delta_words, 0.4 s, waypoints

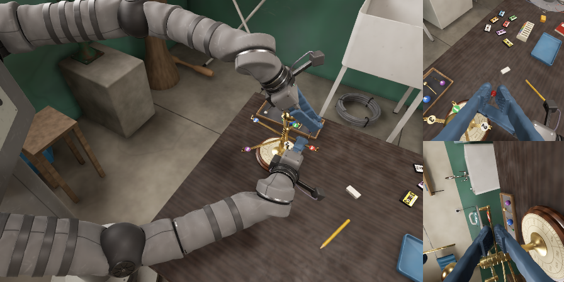R 257 611 499, 49 26 83, -15 97 -21, 3. L 259 499 475, 68 73 -9, -12 0 -99, 8. Camera 722, 0 77 64, 100 0 0

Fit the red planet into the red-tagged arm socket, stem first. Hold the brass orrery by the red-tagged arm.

R right 0 tipleft 1 close 3 L right 34 down 33 near 2 ccw 1 tipright 1 close 8
